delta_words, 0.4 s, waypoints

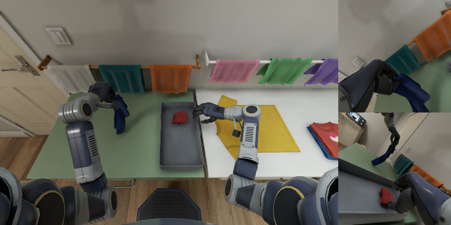R 154 606 381, -44 88 17, -82 -47 33, 37, tips 15 21 124, 21 73 125, 4 73 125, -13 73 122, -28 76 109. L -263 482 421, -1 92 39, 2 39 -92, 0, tips 17 -43 122, 21 -58 126, 4 -56 124, -13 -51 122, -27 -53 110. Base. Head 0 55. Camera 1559, 0 82 57, 100 0 0

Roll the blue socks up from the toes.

R right 0 tipaway 0 open 1t500500500i500498500m500500500r500500500l500499500 L up 24 away 37 tipaway 1 cw 4t502480491i498517492m501506497r500499500l500499500 B500500500
